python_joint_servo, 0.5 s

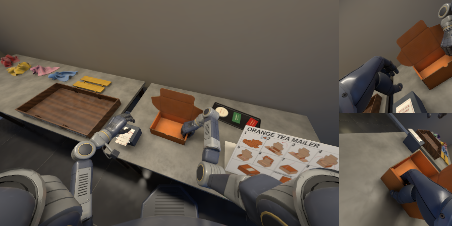R joints -18 27 32 67 20 -98 -99, 462 -122 824, -4 -4 -100, -2 100 -4, 3, tips 19 43 123, 21 64 128, 4 58 127, -12 51 114, -30 63 113. L joints -33 -20 52 118 66 -51 -52, 438 209 1004, 51 -24 -83, -74 37 -56, 30, tips 15 -24 125, 21 -69 126, 3 -69 125, -12 -71 121, -28 -72 109. Torso joints 671. Base. Head 0 52. Camera 108 -2 1526, 62 0 -78, 0 -100 0
right.servo_j([-0.312, 0.470, 0.561, 1.163, 0.350, -1.718, -1.729])
right.gripper.move(0.003)
right.move_thumb(0.019, 0.043, 0.123)
right.move_index(0.021, 0.064, 0.128)
right.move_middle(0.004, 0.058, 0.127)
right.move_ring(-0.012, 0.051, 0.114)
right.move_little(-0.030, 0.063, 0.113)
left.servo_j([-0.575, -0.348, 0.907, 2.068, 1.156, -0.896, -0.905])
left.gripper.move(0.030)
left.move_thumb(0.015, -0.024, 0.125)
left.move_index(0.021, -0.069, 0.126)
left.move_middle(0.003, -0.069, 0.125)
left.move_ring(-0.012, -0.071, 0.121)
left.move_little(-0.028, -0.072, 0.109)
torso.move(0.671)
base.move(0.000, 0.000, 0.000)
head.move(0.000, 0.899)

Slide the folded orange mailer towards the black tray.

right.servo_j([-0.322, 0.457, 0.561, 1.184, 0.354, -1.719, -1.723])
right.gripper.move(0.000)
right.move_thumb(0.013, 0.066, 0.112)
right.move_index(0.021, 0.052, 0.125)
right.move_middle(0.005, 0.049, 0.124)
right.move_ring(-0.011, 0.041, 0.108)
right.move_little(-0.030, 0.064, 0.113)
left.servo_j([-0.567, -0.364, 0.902, 2.077, 1.171, -0.890, -0.909])
left.move_thumb(0.016, -0.024, 0.125)
left.move_index(0.021, -0.068, 0.126)
left.move_ring(-0.012, -0.071, 0.122)
left.move_little(-0.027, -0.072, 0.109)
base.move(0.071, -0.038, 0.168)
